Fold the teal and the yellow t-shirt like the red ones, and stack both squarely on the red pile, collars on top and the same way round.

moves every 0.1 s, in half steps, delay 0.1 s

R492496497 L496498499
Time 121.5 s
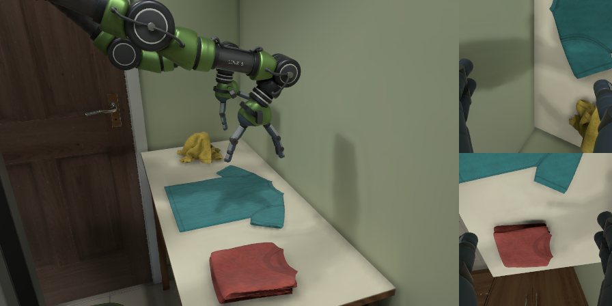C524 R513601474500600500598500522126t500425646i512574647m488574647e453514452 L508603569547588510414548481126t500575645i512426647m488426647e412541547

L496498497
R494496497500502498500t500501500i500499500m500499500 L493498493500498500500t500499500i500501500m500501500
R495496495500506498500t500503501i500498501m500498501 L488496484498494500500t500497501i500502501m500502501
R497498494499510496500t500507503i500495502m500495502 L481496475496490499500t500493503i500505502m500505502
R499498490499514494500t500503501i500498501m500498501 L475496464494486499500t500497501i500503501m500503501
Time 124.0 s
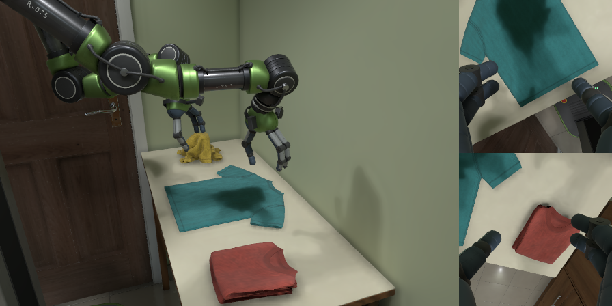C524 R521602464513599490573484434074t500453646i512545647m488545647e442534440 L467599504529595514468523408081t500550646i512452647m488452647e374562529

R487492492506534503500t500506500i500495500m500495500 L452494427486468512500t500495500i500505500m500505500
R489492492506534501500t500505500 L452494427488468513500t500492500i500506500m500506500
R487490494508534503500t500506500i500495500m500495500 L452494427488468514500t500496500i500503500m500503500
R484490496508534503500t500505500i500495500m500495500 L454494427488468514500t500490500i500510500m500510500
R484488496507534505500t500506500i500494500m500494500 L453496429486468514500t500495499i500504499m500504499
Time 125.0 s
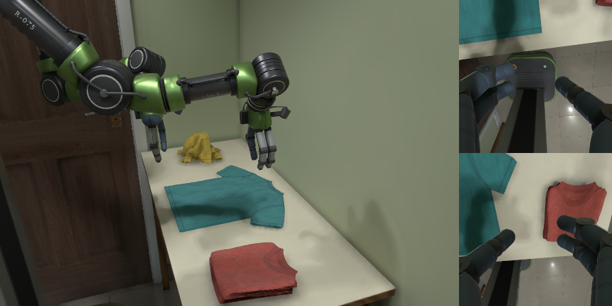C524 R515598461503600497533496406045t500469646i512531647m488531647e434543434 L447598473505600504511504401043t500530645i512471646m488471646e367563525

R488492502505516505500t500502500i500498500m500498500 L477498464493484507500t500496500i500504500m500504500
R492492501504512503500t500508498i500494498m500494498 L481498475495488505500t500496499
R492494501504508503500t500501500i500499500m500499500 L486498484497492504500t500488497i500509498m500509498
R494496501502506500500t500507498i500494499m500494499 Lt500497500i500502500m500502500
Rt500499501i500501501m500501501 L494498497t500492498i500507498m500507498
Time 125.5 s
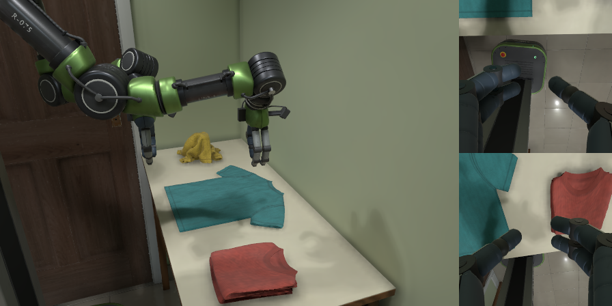C524 R513597462500600500523500403032t500476645i512525646m488525646e432545433 L443597466500600501521501402026t500521644i512478646m488478646e366563524

Rt500505499i500496499m500496499 Lt500505502i500497501m500497501
Rt500497501i500501500m500501500 Li500497501m500497501
hold
hold
hold
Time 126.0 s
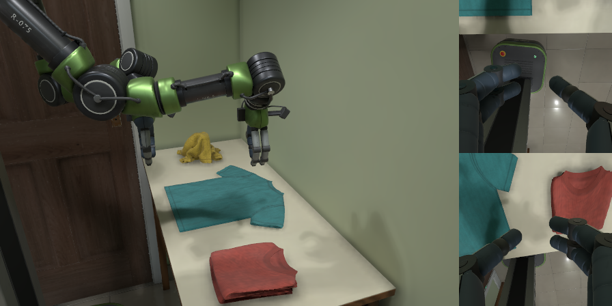C524 R513597462500600500522500402031t500475645i512524646m488524646e431546433 L443597466500600501522501402031t500524645i512476646m488476646e366563524

hold
R494496501 L496498501
hold
hold
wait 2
B504500504
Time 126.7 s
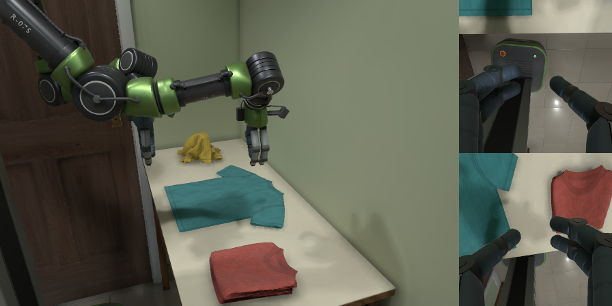C524 R513597462500600500522500402032t500475645i512524646m488524646e431546433 L443597466500600501522501402032t500525646i512476646m488476646e366563524

B514501512
L500500502498498500500 B527503522
B535504529
B536504530
B529503524
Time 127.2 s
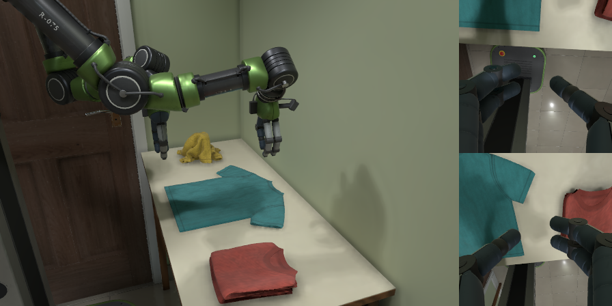C524 R524597477501600500529500404032t500475645i512524646m488524646e442546441 L453597477500600500529500404032t500525646i512476646m488476646e372563529

B516502513
hold
hold
hold
hold
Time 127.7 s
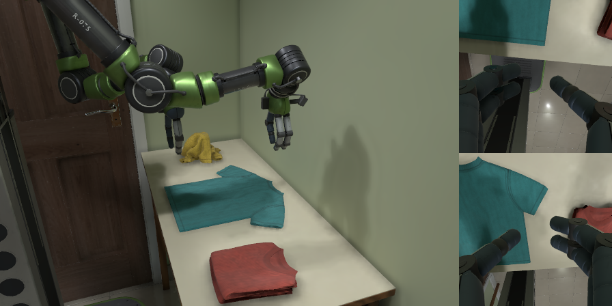C524 R529596485501600500532500405032t500475645i512524646m488524646e450547448 L458597482500600500532500405032t500525646i512476646m488476646e376564533

hold
hold
hold
L494498501
hold
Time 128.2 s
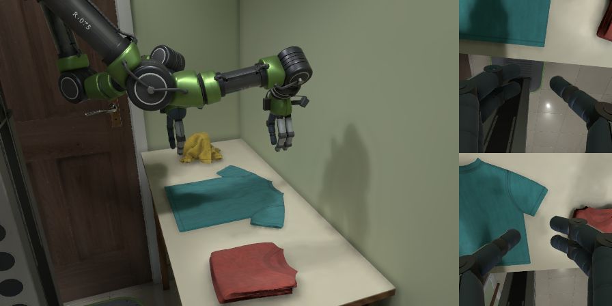C524 R531598486500600500532500405032t500475645i512524646m488524646e451546448 L461597483499600500532500405032t500525646i512476646m488476646e377563532

hold
hold
hold
R502502502 L502502502
R500506502e502504500 L500506502e502506500
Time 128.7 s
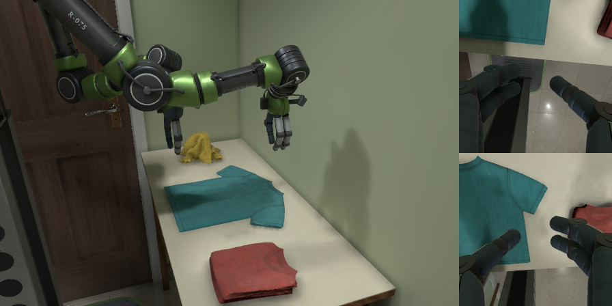C524 R529597485500600500532500405032t500475645i512524646m488524646e451546448 L459597482500600500532500405032t500525646i512476646m488476646e377563533

R496516501e502516500 L496516501e500518500
R494528499e502530500 L494528499e502532500
R494540499e502542500 L494542499e502544500
R496552499e504548501 L498554500e502550500
R498560502e504550501 L500562502e500552500
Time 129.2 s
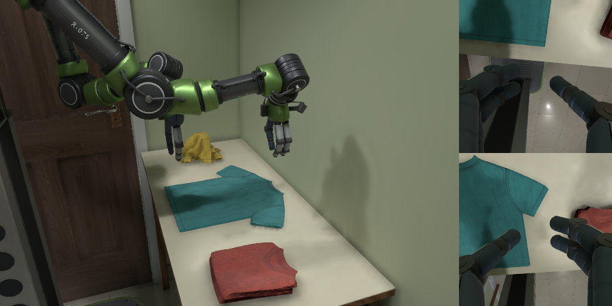C524 R529603485500600500532500405032t500475645i512524646m488524646e451550448 L459603482500600500532500405032t500525646i512476646m488476646e376568533

R500560502e504550501 L500562502e500552500
R498556502e504550501 L498556502e500552500
R498552500e502550500 L496552499e502552500
R496550499e502550500 L496550499e502552500
R496546499e504550501 L496548499e502552498
